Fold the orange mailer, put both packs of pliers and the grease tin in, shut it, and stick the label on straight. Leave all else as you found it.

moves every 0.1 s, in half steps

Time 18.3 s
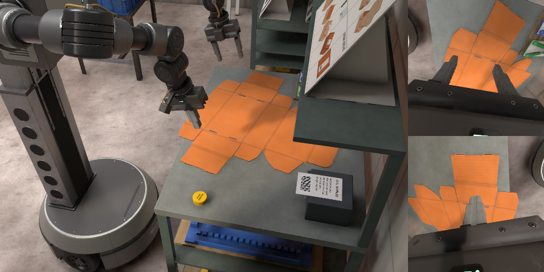C542 R495697478527596497409527530000e443597439 L525694563526595484591470470070e491602629

R550538470496512499500 L600546483500510489460e508536464
R550538467496514499500e518544513 L600544483500512489460e506540462
R548538468494514497500e516550512 L598544485500510489460e504544455
R548538468494514497500 L600546483500510489460e505546445
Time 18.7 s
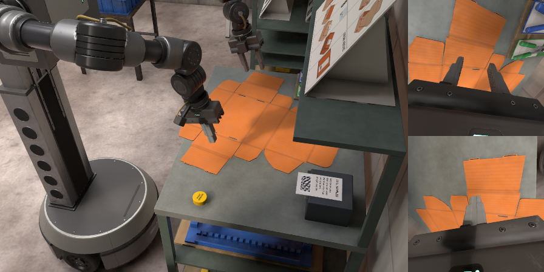C542 R506706471527596492412528539000e447606442 L546704559532593482586464463041e493611620

R548538468496512499500 L600548483500510489460
R545538468496512499500 L596548485500510489466
R543538471496512499500 L587546485500510489500
R534536477497510497500 L572542487500508492500
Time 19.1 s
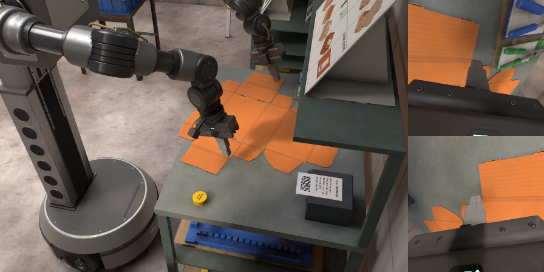C542 R515714464526596486416530546000e451614448 L566714556536591479580458457000e492624604

R524534486497506497500e506544517 L549538491500506494500
R511528491e502536507 L527530495500502494500
R506522497e499524504 L511522497
R503516500 L504516498500500497500e488524481
